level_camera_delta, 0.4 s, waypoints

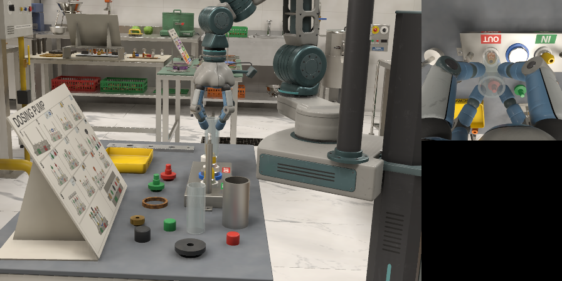R 12 302 1442, 0 100 0, -74 0 -68, 33, tips 0 -26 157, 26 0 157, 0 26 157, -26 0 157. Base. Camera 463, 1 24 97, 100 -3 0

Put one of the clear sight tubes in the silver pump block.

R500510500499501500486t500509496i484500493m500484493r516500493 B500500500
